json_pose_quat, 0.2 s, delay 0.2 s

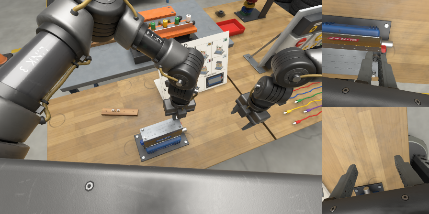R 398 -310 184, 0 1 -100, -92 -39 -1, 68. L 400 -49 180, 0 0 -100, 26 -97 0, 12. Base. Head 3 60. Camera 117 3 753, 50 2 -87, 5 -100 0
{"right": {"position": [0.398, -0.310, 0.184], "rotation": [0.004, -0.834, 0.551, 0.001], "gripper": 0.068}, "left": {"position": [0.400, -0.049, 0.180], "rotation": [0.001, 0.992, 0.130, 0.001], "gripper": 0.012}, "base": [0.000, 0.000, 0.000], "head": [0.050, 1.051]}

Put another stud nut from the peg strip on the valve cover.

{"left": {"position": [0.399, -0.050, 0.180], "rotation": [0.001, 0.930, -0.368, 0.001], "gripper": 0.000}}
